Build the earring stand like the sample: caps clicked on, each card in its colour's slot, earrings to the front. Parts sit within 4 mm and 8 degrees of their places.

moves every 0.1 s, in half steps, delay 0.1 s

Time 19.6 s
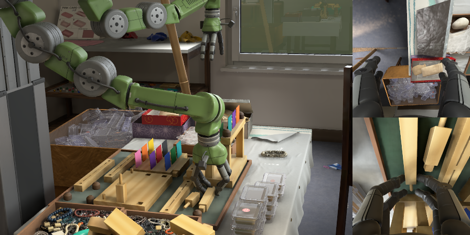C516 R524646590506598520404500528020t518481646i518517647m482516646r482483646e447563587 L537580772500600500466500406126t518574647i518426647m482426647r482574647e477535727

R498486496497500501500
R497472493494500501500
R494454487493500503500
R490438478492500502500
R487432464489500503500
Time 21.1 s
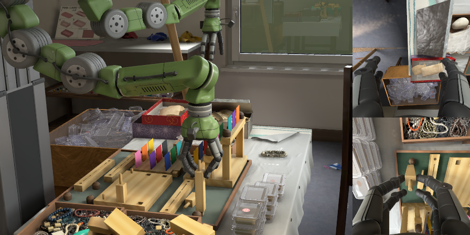C516 R516622561500600500404500528020t518481646i518517646m482516646r482482646e441560581 L537580772500600500466500406126t518574647i518426647m482426647r482574647e477535727

hold
hold
hold
R498498499t500505499i500494499m500496499r500505499
R498492499t500507498i500490497m500492497r500508498
R496472500t500507498m500492497r500508498
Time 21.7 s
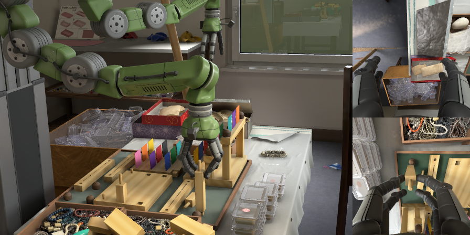C516 R516622561500600500404500528019t518482646i518517647m482514646r482484645e441559581 L537580772500600500466500406126t518574647i518426647m482426647r482574647e477535727

R490456501t500507498i500489496m500494498r500506498
R464456506
R429464513500502500500
R400476518499502502500
R380484523499502502500
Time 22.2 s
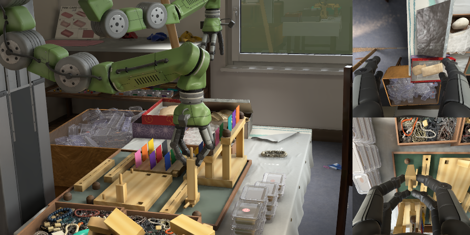C516 R506612563501600499404501529018t518483646i518516646m482507643r482491643e429561584 L537580772500600500466500406126t518574647i518426647m482426647r482574647e477535727

R373496523499504502500
R381506521
R412516516500502504500
R447522510
R475518503
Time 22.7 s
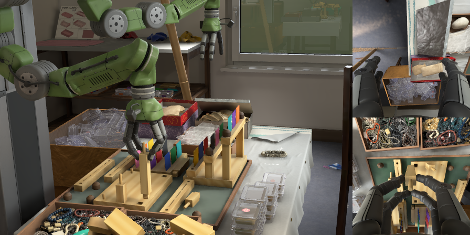C516 R478613569500600498405501531018t518483647i518516646m482507643r482491643e405567591 L536580772500600500466500406126t518574647i518426647m482426647r482574647e477535727

hold
hold
hold
hold
hold
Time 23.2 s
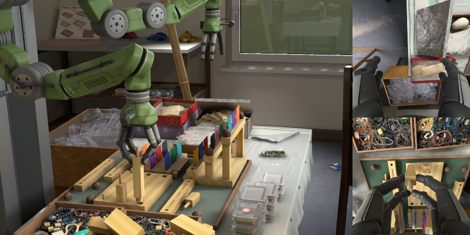C516 R476614569499600498405499531018t518483647i518516646m482507643r482491643e404567591 L537580772500600500466500406126t518574647i518426647m482426647r482574647e477535727

hold
R497500498
hold
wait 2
R498500499502500497500
R498500499505500496500
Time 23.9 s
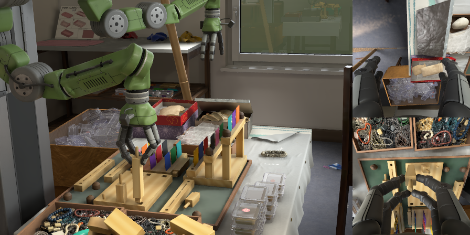C516 R476614569499600499405500531018t518483647i518516646m482507643r482491643e404567591 L537580772500600500466500406126t518574647i518426647m482426647r482574647e477535727

R498502499
hold
R498502499
R497506498
R497518498
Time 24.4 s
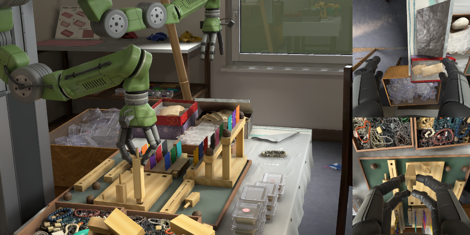C516 R476615569500600500405500531018t518483647i518516646m482507643r482491643e403568591 L537580772500600500466500406126t518574647i518426647m482426647r482574647e477535727

R498526499
R498518499
hold
hold
Rt500506498i500493498
